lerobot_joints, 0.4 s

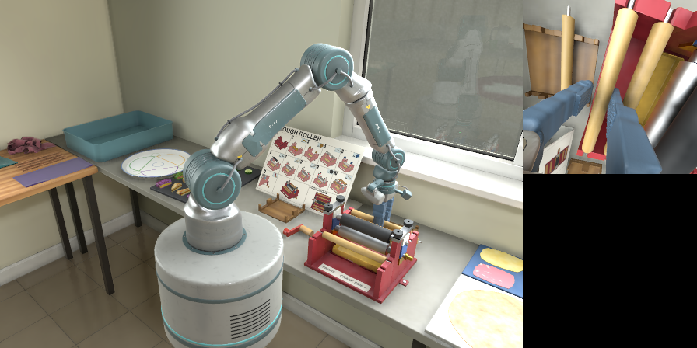R joints 99 45 100 0 34 -116, -55 -557 99, 0 0 -100, -30 95 0, 28. Torso joints 253. Base. Camera -828 380 838, 77 -48 -43, -53 -85 0
{"j1.pos": 98.7, "j2.pos": 45.3, "j3.pos": 100.5, "j4.pos": -0.3, "j5.pos": 33.9, "j6.pos": -115.7, "grip.pos": 31, "t1.pos": 253.2, "forward.pos": 0.0, "left.pos": 0.0, "turn_left.pos": 0.0}

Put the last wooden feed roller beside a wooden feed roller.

{"j1.pos": 98.7, "j2.pos": 45.0, "j3.pos": 100.6, "j4.pos": -0.4, "j5.pos": 34.1, "j6.pos": -115.7, "grip.pos": 31, "t1.pos": 253.3, "forward.pos": 0.0, "left.pos": 0.0, "turn_left.pos": 0.0}
